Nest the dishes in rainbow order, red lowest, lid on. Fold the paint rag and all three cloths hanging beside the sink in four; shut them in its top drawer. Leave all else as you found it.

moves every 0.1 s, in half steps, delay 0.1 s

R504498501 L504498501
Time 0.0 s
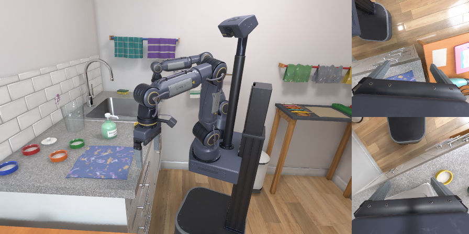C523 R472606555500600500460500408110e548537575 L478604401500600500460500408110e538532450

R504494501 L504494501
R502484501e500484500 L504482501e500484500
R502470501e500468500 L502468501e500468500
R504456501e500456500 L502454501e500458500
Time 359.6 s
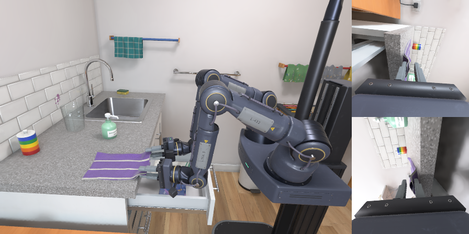C523 R469627443401510486510599499020e538545468 L467627410403510521490401501021e531543396

R504510501 L504510499
R502510501500500500495 L502508501500500500495
R502510501 L502508501
R502506501500500500497 L504506501500500500497
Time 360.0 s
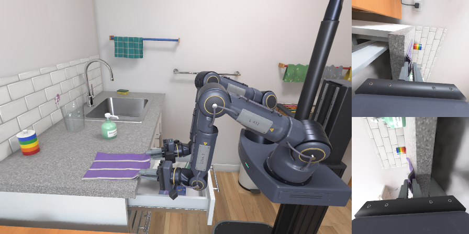C523 R469629443401510486510599499010e537547467 L467629410403510521490401501011e530545396

hold
R504500501500500500497 L502498501500500500497
hold
hold
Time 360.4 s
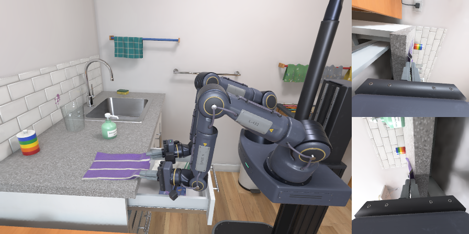C523 R469630443401510486510599499003e537548467 L468630410403510521490401501003e530546396

hold
R499492502501500498500 L502492501501500498500
R499486502499500496505 L500486500499500496505
R499478502500500492500 L498478501498500491500
R498470501499500489500 L496472501499500489500
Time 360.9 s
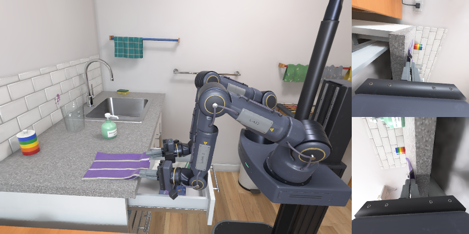C523 R469629444402512486512599499003e537546468 L467629410403512521488401501003e531544396

R494462500499500487500e516448525 L496464501500500485500
R494458500501500484500 L496458501501500484500
R493454502499500481500 L493452502499500483500
R494450500499500481500 L494450500499500481500
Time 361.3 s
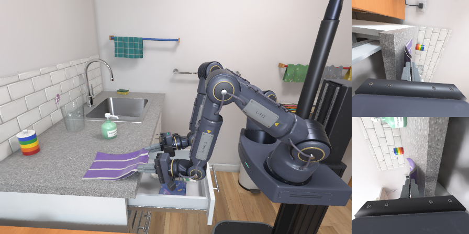C523 R468623444403519486520598499003e541536472 L466623410404520521480402501003e536533394

R496446501499500481500 L496448501499500481500
R494442500500500479500 L494444500498500479500
R494442500500500479500 L493440502498500479500
R493440502500500479500 L494438500500500479500
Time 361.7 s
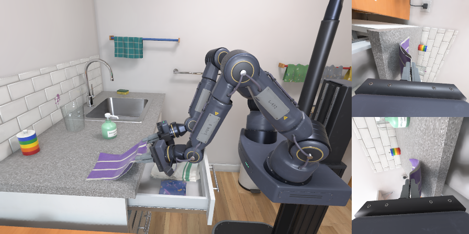C523 R466611444407535486536593499003e549522477 L464611410409535521465407502003e547518391

R495440503500500479500 L496440501500500479500
R496440501498500479500 L496440501498500479500
R499442502498500479500 L499440502498500479500
R505442504500500479500 L503440503500500479500
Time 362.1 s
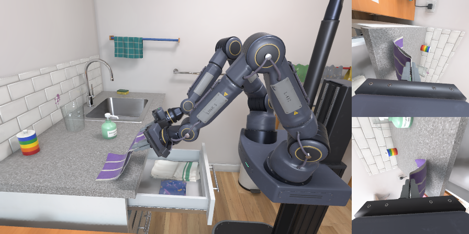C523 R464599444414549486550587498003e560511478 L462599410415549520450413502003e559508387

R510446503499500481500 L510444503499500481500
R513446499499500483500 L514448502499500483500
R516446502500500485500 L517448505499500483500
R520440504501500484500 L519444505499500483500
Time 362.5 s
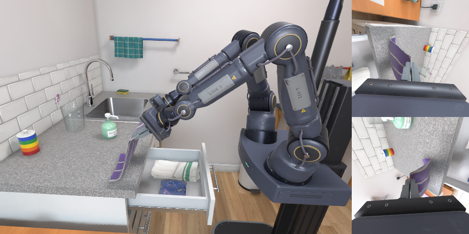C523 R465587444422561485562579497003e574506463 L464587411423561520439421503003e568502384

R524444511499502481500 L524442509499500483500
R527450516499502483500 L526448512501500484500
R529462523500500485500 L528462518500500485500
R533474530501500488500 L534474528499500487500
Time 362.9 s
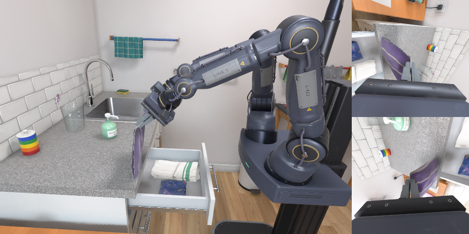C523 R470575445430569485571571497003e584506451 L468575412431570520429429503003e576498382

R541490539500500492500 L543490539498500491500
R550504550500500494500 L550502550500500494500
R554512557500500494500e527476537 L555512555499500496500
R556516560500500494500 L556516558499500496500
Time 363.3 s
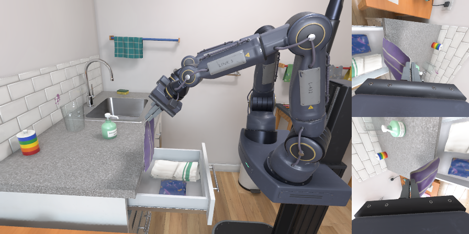C523 R478573453435574485575566497003e590502456 L476573420436574520425434503003e581496385

R553518555499500496500 L554518557500500494500
R551520554499502496500 L551520554e520494539
R546522549501500496500 L546522549499500496500
R542526541501500496500 L542526541
